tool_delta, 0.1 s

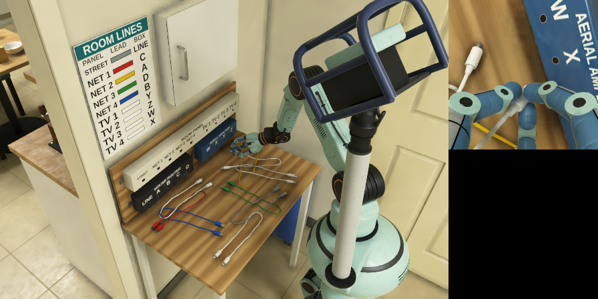R 42 1118 1322, -77 60 23, -2 -39 92, 8, tips 0 -10 148, 8 5 146, -11 11 146. Base. Camera 1200, 0 64 76, 100 1 0

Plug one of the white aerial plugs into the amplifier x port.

R510493511490493508492t500510495i499499499m508489494 B500500500
